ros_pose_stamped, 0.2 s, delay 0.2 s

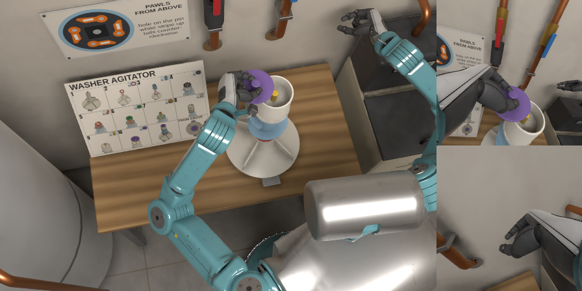R 569 -378 391, 67 47 -57, 57 -82 0, 7, tips 15 31 124, 15 62 126, 7 44 74. L 511 -35 465, -3 -81 -59, -100 4 0, 9, tips 15 -30 124, 16 -63 125, 7 -45 63. Base. Camera 109 316 1541, 27 -17 -95, -52 -86 0
right_pose: {position: {x: 0.5688, y: -0.3775, z: 0.3915}, orientation: {x: -0.846, y: -0.267, z: -0.441, w: 0.139}}
right_gripper: {position: 0.0070}
right_thumb: {thumb_x: 0.0153, thumb_y: 0.0310, thumb_z: 0.1244}
right_index: {index_x: 0.0152, index_y: 0.0624, index_z: 0.1255}
right_middle: {middle_x: 0.0066, middle_y: 0.0437, middle_z: 0.0740}
left_pose: {position: {x: 0.5113, y: -0.0355, z: 0.4651}, orientation: {x: 0.615, y: -0.643, z: 0.315, w: 0.329}}
left_gripper: {position: 0.0090}
left_thumb: {thumb_x: 0.0153, thumb_y: -0.0298, thumb_z: 0.1241}
left_index: {index_x: 0.0156, index_y: -0.0630, index_z: 0.1255}
left_middle: {middle_x: 0.0068, middle_y: -0.0446, middle_z: 0.0631}
base: {forward: 0.0000, left: 0.0000, turn_left: 0.000}

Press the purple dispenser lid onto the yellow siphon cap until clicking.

right_pose: {position: {x: 0.5686, y: -0.3772, z: 0.3918}, orientation: {x: -0.845, y: -0.268, z: -0.441, w: 0.140}}
right_gripper: {position: 0.0069}
right_thumb: {thumb_x: 0.0154, thumb_y: 0.0308, thumb_z: 0.1244}
right_index: {index_x: 0.0160, index_y: 0.0622, index_z: 0.1256}
right_middle: {middle_x: 0.0066, middle_y: 0.0437, middle_z: 0.0733}
left_pose: {position: {x: 0.4849, y: -0.0830, z: 0.4572}, orientation: {x: 0.601, y: -0.658, z: 0.306, w: 0.336}}
left_gripper: {position: 0.0000}
left_thumb: {thumb_x: 0.0163, thumb_y: -0.0402, thumb_z: 0.1215}
left_index: {index_x: 0.0173, index_y: -0.0533, index_z: 0.1230}
left_middle: {middle_x: 0.0068, middle_y: -0.0447, middle_z: 0.0632}
base: {forward: 0.0000, left: 0.0001, turn_left: 0.000}
